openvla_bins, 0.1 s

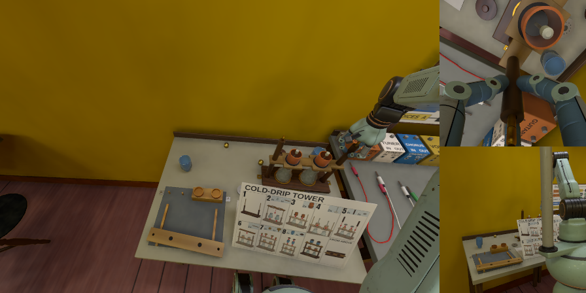R 475 18 657, 4 61 79, 9 -79 60, 14, tips 0 -13 145, 11 7 145, -16 9 146. Base. Head 6 52. Camera 1516, 0 -62 -79

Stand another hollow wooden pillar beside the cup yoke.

128 128 128 128 128 128 0 129 118 133 143 132 137 113 137 138 128 128 128 128 128
